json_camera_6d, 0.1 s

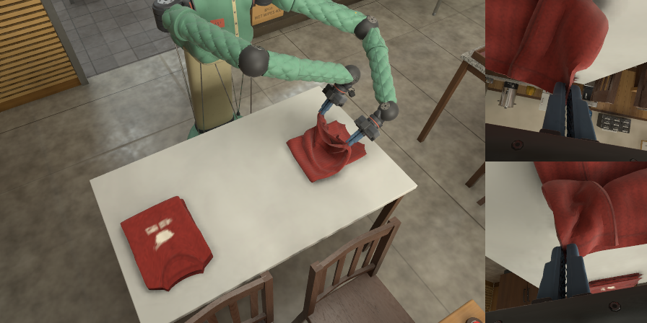R 376 -237 1724, -48 71 52, 48 71 -52, 4. L 474 -85 1617, -74 64 20, 48 71 -52, 4. Base. Camera 1430, -1 -59 -81
{"right": {"position": [0.376, -0.237, 1.724], "rotation": [0.734, 0.000, 0.679, 0.479, 0.709, -0.518], "gripper": 0.004}, "left": {"position": [0.474, -0.085, 1.617], "rotation": [0.473, 0.288, 0.833, 0.479, 0.709, -0.517], "gripper": 0.004}, "base": [0.000, 0.000, 0.000]}

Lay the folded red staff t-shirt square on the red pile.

{"right": {"position": [0.406, -0.228, 1.764], "rotation": [0.734, 0.006, 0.679, 0.478, 0.705, -0.524], "gripper": 0.003}, "left": {"position": [0.504, -0.076, 1.657], "rotation": [0.459, 0.302, 0.836, 0.483, 0.705, -0.519], "gripper": 0.002}, "base": [0.000, 0.000, 0.000]}
